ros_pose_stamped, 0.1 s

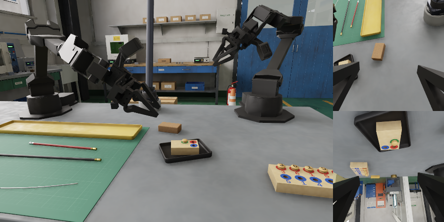R 409 99 121, -7 82 -57, -100 -8 0, 66. L 166 270 215, 14 -69 -71, -95 11 -30, 66. Camera 887 186 255, -95 -12 -28, -12 99 -3
right_pose: {position: {x: 0.4095, y: 0.0990, z: 0.1210}, orientation: {x: -0.652, y: 0.602, z: 0.340, w: 0.311}}
right_gripper: {position: 0.0660}
left_pose: {position: {x: 0.1662, y: 0.2699, z: 0.2152}, orientation: {x: 0.571, y: -0.726, z: 0.342, w: 0.173}}
left_gripper: {position: 0.0660}

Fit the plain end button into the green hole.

right_pose: {position: {x: 0.4090, y: 0.0950, z: 0.1275}, orientation: {x: -0.653, y: 0.601, z: 0.340, w: 0.311}}
left_pose: {position: {x: 0.1662, y: 0.2698, z: 0.2154}, orientation: {x: 0.571, y: -0.726, z: 0.342, w: 0.173}}
